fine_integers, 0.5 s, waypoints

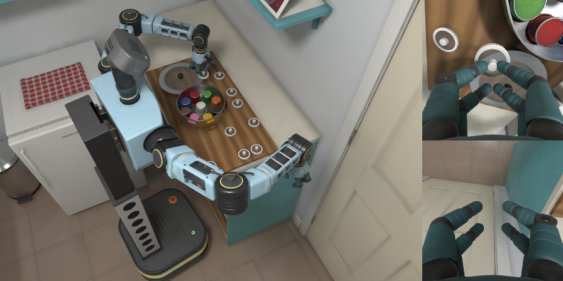R 455 -441 150, 11 0 -99, 0 100 0, 26, tips 19 -21 131, 19 21 131, -19 21 131, -19 -21 131. L 473 272 123, -1 12 -99, -97 -24 -2, 10, tips 19 12 131, 19 -13 130, -19 -8 129, -19 9 129. Base. Camera -129 -873 1337, 28 51 -81, 85 -53 -4
45526,-44079,14994,-59,30311,-15,2638,1858,-2116,13086,1857,2143,13101,-1857,2143,13101,-1857,-2144,13102,47281,27221,12296,-24016,18767,1241,971,1885,1243,13059,1857,-1348,13034,-1857,-843,12897,-1857,851,12889,0,0,0

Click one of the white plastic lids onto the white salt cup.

45514,-44094,14998,-60,30300,-14,2625,1858,-2122,13031,1857,2136,13048,-1857,2136,13048,-1857,-2138,13049,38412,16279,11521,-24019,18946,1316,0,1885,892,12939,1857,-836,12836,-1857,-836,12859,-1857,842,12851,0,-8,2
